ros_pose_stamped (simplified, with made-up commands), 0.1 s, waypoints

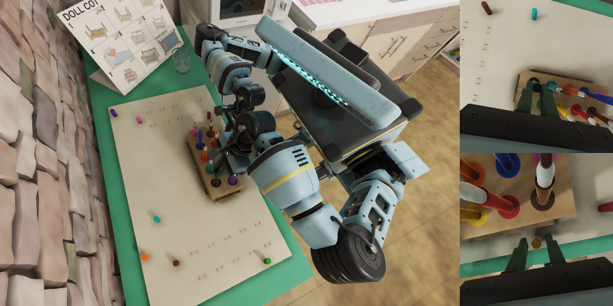R 404 -113 40, 25 0 -97, 0 -100 0, 33. L 519 53 148, 37 -2 -93, -2 -100 1, 15. Base. Camera 640 279 719, -27 -41 -87, -91 39 10
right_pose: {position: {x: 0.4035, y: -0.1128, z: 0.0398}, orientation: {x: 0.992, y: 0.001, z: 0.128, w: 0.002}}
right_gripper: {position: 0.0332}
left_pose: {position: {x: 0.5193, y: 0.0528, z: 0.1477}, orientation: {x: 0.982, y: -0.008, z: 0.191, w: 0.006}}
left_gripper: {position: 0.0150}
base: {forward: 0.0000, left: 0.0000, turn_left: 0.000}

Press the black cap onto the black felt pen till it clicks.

right_pose: {position: {x: 0.4037, y: -0.1129, z: 0.0317}, orientation: {x: 0.992, y: 0.002, z: 0.128, w: 0.001}}
left_pose: {position: {x: 0.5199, y: 0.0528, z: 0.1346}, orientation: {x: 0.982, y: -0.008, z: 0.191, w: 0.007}}
left_gripper: {position: 0.0000}
base: {forward: 0.0001, left: -0.0001, turn_left: 0.001}
